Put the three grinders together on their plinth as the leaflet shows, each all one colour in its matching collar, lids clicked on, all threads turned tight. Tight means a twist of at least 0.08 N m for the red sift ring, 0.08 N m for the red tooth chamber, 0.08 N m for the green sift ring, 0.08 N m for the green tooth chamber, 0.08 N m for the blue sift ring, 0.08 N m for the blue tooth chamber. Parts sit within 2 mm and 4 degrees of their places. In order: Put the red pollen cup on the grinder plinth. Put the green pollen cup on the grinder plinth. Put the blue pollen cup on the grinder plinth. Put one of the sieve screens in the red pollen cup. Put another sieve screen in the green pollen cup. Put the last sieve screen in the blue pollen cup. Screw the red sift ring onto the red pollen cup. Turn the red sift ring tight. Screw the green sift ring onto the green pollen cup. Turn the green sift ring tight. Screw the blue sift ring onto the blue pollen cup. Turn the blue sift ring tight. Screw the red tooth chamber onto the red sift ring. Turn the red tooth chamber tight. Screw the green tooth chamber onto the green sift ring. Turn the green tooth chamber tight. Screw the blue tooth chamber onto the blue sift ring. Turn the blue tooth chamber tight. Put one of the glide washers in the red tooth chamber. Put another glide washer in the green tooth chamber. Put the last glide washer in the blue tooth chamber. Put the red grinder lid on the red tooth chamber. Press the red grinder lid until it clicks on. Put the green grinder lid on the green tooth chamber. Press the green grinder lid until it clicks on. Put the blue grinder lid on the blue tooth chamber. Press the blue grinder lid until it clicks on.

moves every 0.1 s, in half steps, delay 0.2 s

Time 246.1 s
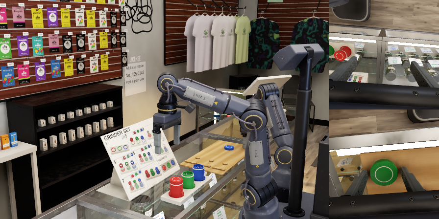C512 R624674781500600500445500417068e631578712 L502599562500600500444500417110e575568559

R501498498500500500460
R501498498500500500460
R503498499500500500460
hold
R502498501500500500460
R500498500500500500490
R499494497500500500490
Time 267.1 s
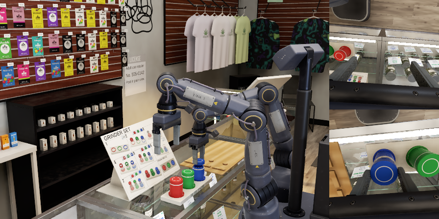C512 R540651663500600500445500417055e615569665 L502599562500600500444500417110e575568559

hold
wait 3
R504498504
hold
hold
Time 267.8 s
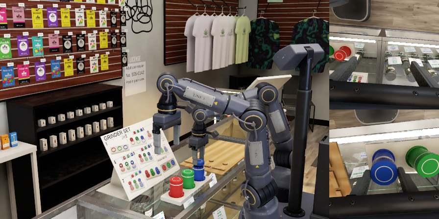C512 R539652663500600500445500417055e614569665 L502599562500600500444500417110e575568559

hold
R503504499
R503508499
R503512499
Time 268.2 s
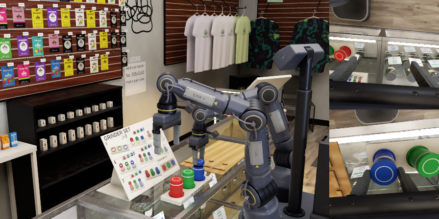C512 R540652663500600500445500417055e615569665 L502599562500600500444500417110e575568559

R504512502
R504512502
R502510501
R503508499
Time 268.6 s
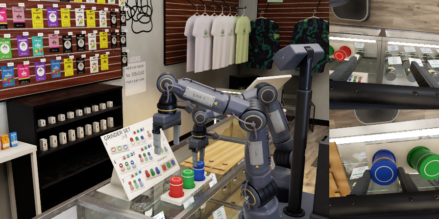C512 R540654663500600500445500417055e614570665 L502599562500600500444500417110e575568559

R504506500
hold
hold
R504502502500500500513
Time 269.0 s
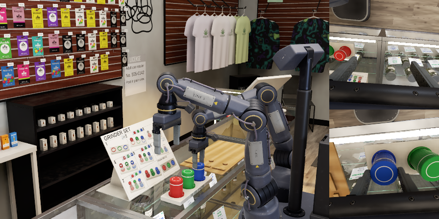C512 R539656663500600500445500417055e613570664 L502599562500600500444500417110e575568559

R504500502
hold
R504498502
R504492502
R504486500
R503484499e504498493
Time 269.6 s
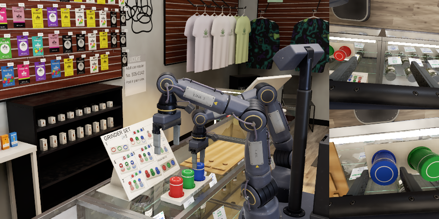C512 R539656663500600500445500417068e613570665 L502599562500600500444500417110e575568559

R503486499
R502490501
hold
hold
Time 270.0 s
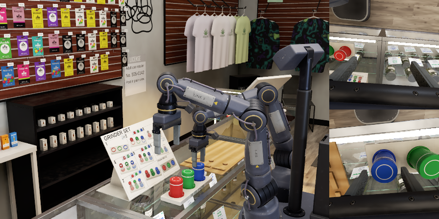C512 R540653663500600500445500417068e614570664 L502599562500600500444500417110e575568559

hold
R503498499500500500460
hold
hold
R504500500
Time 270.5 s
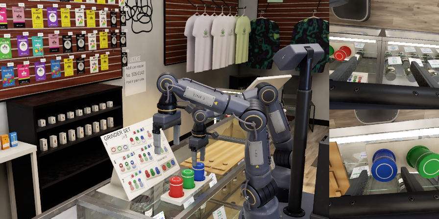C512 R539653663500600500445500417068e614570664 L502599562500600500444500417110e575568559

hold
hold
hold
hold
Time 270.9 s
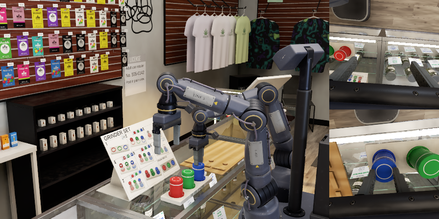C512 R540653663500600500445500417029e614569664 L502599562500600500444500417110e575568559

hold
R502506501
R504512502
R504516502
R504520502
R504526502
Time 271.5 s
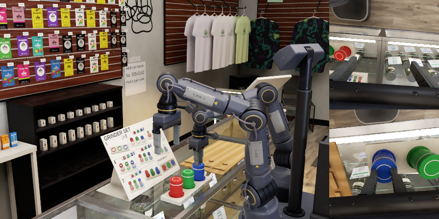C512 R540654663500600500445500417028e614570664 L502599562500600500444500417110e575568559

R502530501
hold
hold
hold
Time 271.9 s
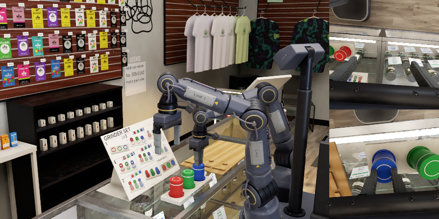C512 R540654663499600500445500417028e614570664 L502599562500600500444500417110e575568559

R504518502
R504504502
R504494502
R504484502
R504482502
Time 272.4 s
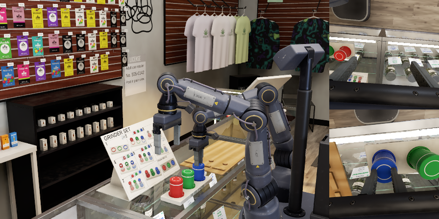C512 R540654663500600500445500417028e614570664 L502599562500600500444500417110e575568559

hold
hold
hold
R502490501500500500540
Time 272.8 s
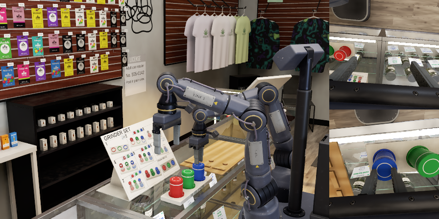C512 R540652663500600500445500417028e615569664 L502599562500600500444500417110e575568559

R504474500
R509442495
R518416491
R534408481
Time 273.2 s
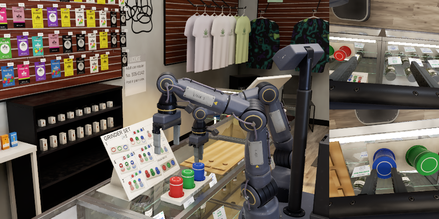C512 R540648663500600500445500417028e615569664 L502599562500600500444500417110e575568559

R547416472
R541444476
R524474487
R509494495
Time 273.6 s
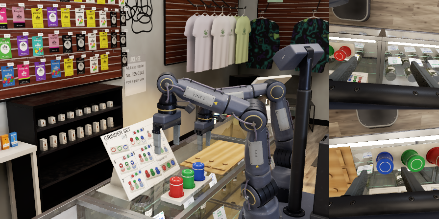C512 R546631658500600500445500417068e623566666 L502599562500600500444500417110e575568559

hold
hold
R504500502
hold
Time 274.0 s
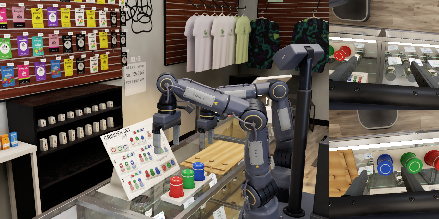C512 R548629657500600500445500417068e626566666 L502599562500600500444500417110e575568559

hold
hold
hold
hold
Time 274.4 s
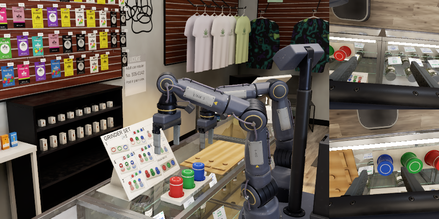C512 R548629657500600500445500417068e626566666 L502599562500600500444500417110e575568559

hold
hold
hold
hold
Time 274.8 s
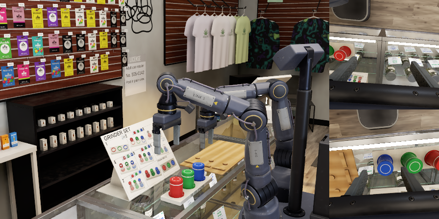C512 R548629657500600500445500417068e626566666 L502599562500600500444500417110e575568559

done
